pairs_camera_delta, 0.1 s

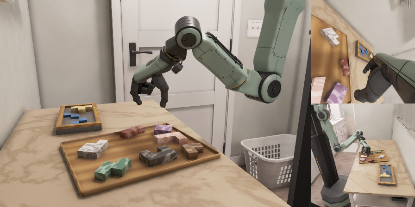R -17 -6 839, 8 81 58, -96 -9 26, 40, tips 19 15 148, 19 96 150, 8 53 90, -13 48 80. Base. Camera 316, -1 -97 -25

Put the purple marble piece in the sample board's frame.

position x=+28 y=+24 z=-13 rotation rx=+5.0 ry=-4.9 rz=-3.1 grip=+1 thumb thumb_x=+0 thumb_y=+0 thumb_z=+0 index index_x=+0 index_y=+0 index_z=+0 middle middle_x=+0 middle_y=+0 middle_z=+0 ring ring_x=+0 ring_y=+0 ring_z=-1 | base forward=+0 left=+0 turn_left=+0.0
